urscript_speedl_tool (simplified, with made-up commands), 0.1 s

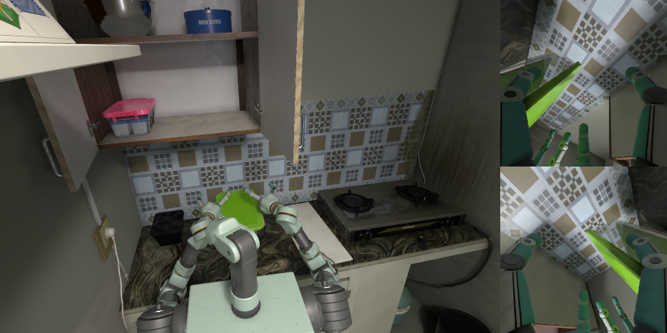R 11 642 1033, -45 11 89, -80 40 -45, 136, tips 0 -76 147, 66 38 147, -65 38 147. L -184 642 993, 7 10 99, -91 -40 11, 136, tips 0 76 147, 66 -38 146, -66 -38 147. Base. Camera 1864, -2 43 90, 100 4 0

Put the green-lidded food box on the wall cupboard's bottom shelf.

right: speedl(in_tool([-0.085, -0.032, -0.008, 0.00, 0.00, 0.00]), a=5)
right: rq_move(12)
right: set_thumb([0.000, 0.000, 0.000])
right: set_index([0.000, 0.000, 0.000])
right: set_middle([0.000, 0.000, 0.000])
left: speedl(in_tool([-0.074, 0.031, -0.009, 0.00, 0.00, 0.00]), a=5)
left: rq_move(11)
left: set_thumb([0.000, 0.000, 0.000])
left: set_index([0.000, 0.000, 0.000])
left: set_middle([0.000, 0.000, 0.000])
set_base([0.000, 0.000, 0.00])
